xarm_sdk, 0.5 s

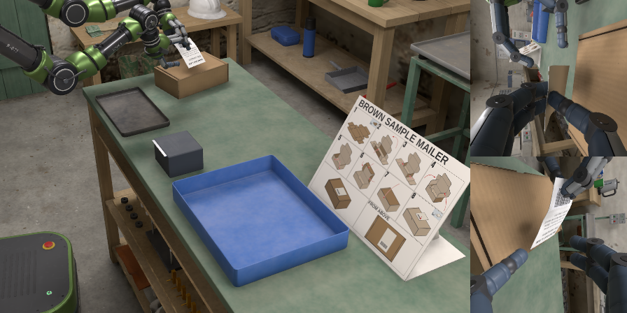R 722 147 1006, 73 43 -52, 53 12 84, 50, tips 0 -34 146, 12 33 147, -12 33 147. L 746 242 1016, 26 -93 -27, -10 26 -96, 0, tips 0 6 144, 12 -5 146, -12 -5 146. Base. Camera 401 -1859 1878, 21 81 -54, 97 -25 0
right.set_servo_cartesian([722.3, 146.9, 1005.9, 122.0, -7.9, 115.4])
right.set_gripper_position(338)
right.move_thumb(0.0, -34.0, 145.5)
right.move_index(11.5, 33.1, 146.9)
right.move_middle(-11.5, 33.2, 146.7)
left.set_servo_cartesian([746.2, 241.5, 1015.7, -105.8, -1.2, -163.8])
left.set_gripper_position(0)
left.move_thumb(0.0, 6.3, 143.8)
left.move_index(11.5, -4.8, 146.2)
left.move_middle(-11.5, -4.7, 146.3)
base.move(0.0, 0.0, 0.0)

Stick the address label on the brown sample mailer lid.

right.set_servo_cartesian([727.1, 149.2, 1002.7, 122.0, -7.9, 115.4])
right.set_gripper_position(339)
right.move_thumb(0.0, -34.4, 145.5)
right.move_index(11.5, 33.2, 146.8)
right.move_middle(-11.5, 33.3, 146.7)
left.set_servo_cartesian([744.2, 244.7, 981.5, -112.6, -4.6, -162.4])
left.move_thumb(0.0, -11.9, 134.7)
left.move_index(11.5, 19.2, 131.2)
left.move_middle(-11.5, 17.2, 133.3)
base.move(-0.1, 0.2, 0.0)
